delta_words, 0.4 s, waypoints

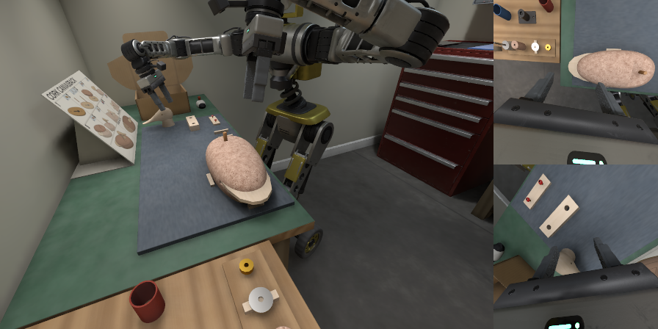R -346 265 908, 30 95 7, -14 11 -98, 66. L 5 122 448, -19 95 -24, -19 21 96, 80. Base. Camera 1197, -3 54 84, 100 6 0

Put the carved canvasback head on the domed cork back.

R left 59 down 2 away 50 tipnear 6 ccw 27 tipright 4 L right 15 up 14 near 9 ccw 7 tipleft 3
